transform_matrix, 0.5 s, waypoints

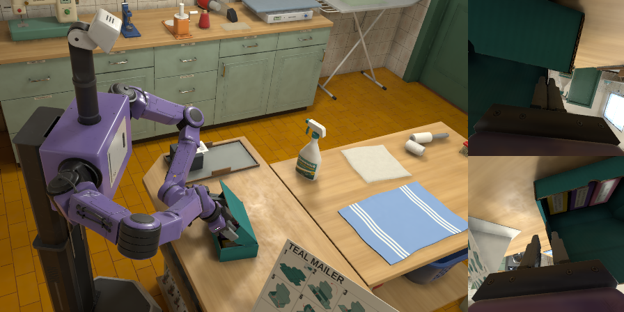R 521 -89 993, 57 18 -80, -27 96 2, 24. L 477 106 947, 88 34 -33, -37 93 -4, 6. Base. Camera 495 -1104 2111, 0 79 -62, 99 7 9
right matrix: -0.778 -0.269 0.568 0.521 -0.202 0.963 0.179 -0.089 -0.595 0.024 -0.803 0.993; gripper: 0.024
left matrix: -0.292 -0.367 0.883 0.477 -0.152 0.929 0.336 0.106 -0.944 -0.036 -0.327 0.947; gripper: 0.006
base: 0.000 0.000 0.000

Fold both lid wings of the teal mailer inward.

right matrix: -0.680 -0.713 0.172 0.544 -0.683 0.701 0.203 -0.113 -0.265 0.021 -0.964 1.055
left matrix: -0.291 -0.368 0.883 0.478 -0.151 0.929 0.337 0.106 -0.945 -0.036 -0.326 0.947; gripper: 0.000
